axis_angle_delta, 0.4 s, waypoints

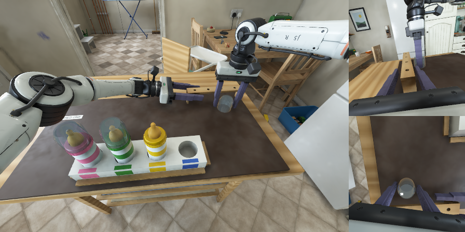R 576 -209 894, 0 0 -100, 11 99 0, 68. L 630 -104 910, 10 -98 -19, -100 -10 0, 58. Base. Head 0 46. Camera 150 0 1260, 70 0 -72, 0 -100 0

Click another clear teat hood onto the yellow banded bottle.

right position: 0.1 0.0 0.2; gripper: 4.0
left position: 0.0 0.0 0.0; rotation: 0.45 0.37 0.81 0.1
base: 0.0 0.0 0.0
